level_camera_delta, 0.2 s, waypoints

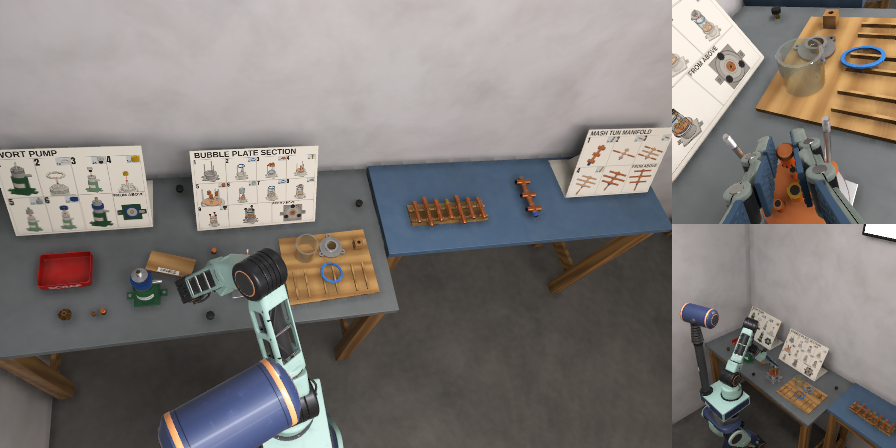R -3 1467 645, 56 61 56, 71 -1 -70, 17. Base. Camera 1598, 16 86 48, 98 -18 0

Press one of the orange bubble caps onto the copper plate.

R499514499500500500491 B500500501
